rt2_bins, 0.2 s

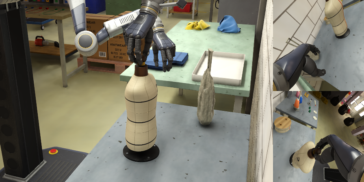R 528 -161 339, 0 0 -100, -32 -95 0, 15, tips 15 31 124, 24 61 125, 6 60 125, -10 43 55, -22 42 51. L 511 160 210, 6 -6 -100, -69 71 -9, 66, tips 15 -6 124, 24 -87 126, 6 -87 125, -10 -40 66, -21 -39 60. Base. Camera 844 -1123 659, -30 87 -39, 95 33 0

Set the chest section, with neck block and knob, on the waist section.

0 128 128 127 128 128 128 254 127 118 132 128 133 129 128 134 130 128 128 128 128 128 128 128 128 128 128 128 128 79 128 128 128 128 128 128 128 128 128 128 128 128 128 128 128 128 128 128
